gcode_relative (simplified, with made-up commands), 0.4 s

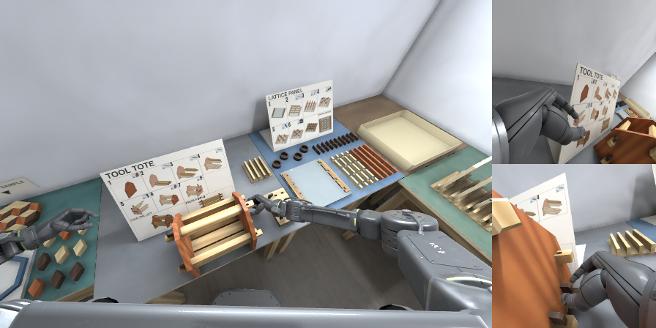R 441 6 61, -27 79 -55, 95 30 -3, 13, tips 13 20 105, 13 54 105, 6 36 60, -8 34 54, -18 33 49. L 331 485 200, 7 -94 -32, -99 -11 9, 8, tips 12 -25 105, 13 -53 105, 5 -36 62, -8 -33 56, -18 -33 50. Base. Camera 129 4 737, 63 1 -78, 2 -100 0

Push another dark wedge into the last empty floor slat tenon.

T1 G91 G1 X1.0 Y-64.6 Z27.9 A3.0 B1.3 C-0.1 S8.5
T1 M100 (thumb) -0.2 2.3 -0.1
T1 M100 (middle) 0.0 -0.1 1.4
T1 M100 (ring) 0.2 -0.2 1.2
T2 G91 G1 X0.0 Y0.0 Z0.0 A0.0 B0.0 C0.0 S7.4
